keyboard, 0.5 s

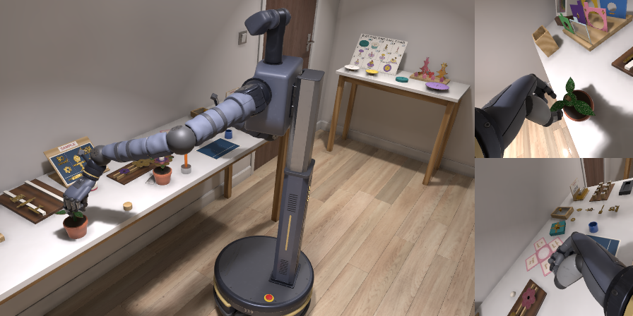R -159 814 1813, -85 49 20, 29 13 95, 0, tips 21 44 81, 17 48 125, 7 44 75, -10 40 66, -22 39 59. L -532 883 1153, -5 100 1, 64 3 77, 17, tips 15 -24 124, 15 -69 126, 6 -43 71, -10 -41 62, -22 -40 55. Base. Camera 1005, 2 49 87, 100 -4 0

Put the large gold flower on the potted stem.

L> d1 r15 w4 z20 thumb 0 16 0 index 0 -16 0 middle 0 0 1 ring 0 0 2 little 0 0 1
